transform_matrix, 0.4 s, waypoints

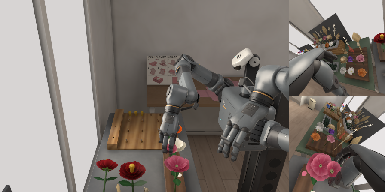R 458 255 300, 0 -1 -100, 41 91 -1, 50, tips 17 14 124, 27 80 125, 6 80 125, -13 40 65. L 299 479 471, 0 0 -100, -82 -58 -1, 96, tips 17 13 122, 29 -106 123, 6 -107 125, -18 -107 121. Base. Camera 594 1067 910, -3 -91 -42, -100 4 -1
right matrix: -0.910 0.415 -0.005 0.458 0.415 0.910 -0.007 0.255 0.001 -0.009 -1.000 0.300; gripper: 0.050; thumb: 0.017 0.014 0.124; index: 0.027 0.080 0.125; middle: 0.006 0.080 0.125; ring: -0.013 0.040 0.065
left matrix: 0.576 -0.817 0.005 0.299 -0.817 -0.576 0.004 0.479 -0.001 -0.006 -1.000 0.471; gripper: 0.096; thumb: 0.017 0.013 0.122; index: 0.029 -0.106 0.123; middle: 0.006 -0.107 0.125; ring: -0.018 -0.107 0.121
base: 0.000 0.000 0.000

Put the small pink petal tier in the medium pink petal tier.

right matrix: -0.909 0.417 0.002 0.465 0.417 0.909 -0.002 0.277 -0.002 -0.001 -1.000 0.300; gripper: 0.046; thumb: 0.017 0.016 0.123; index: 0.027 0.078 0.125
left matrix: 0.571 -0.821 0.001 0.300 -0.821 -0.571 0.006 0.478 -0.004 -0.004 -1.000 0.472
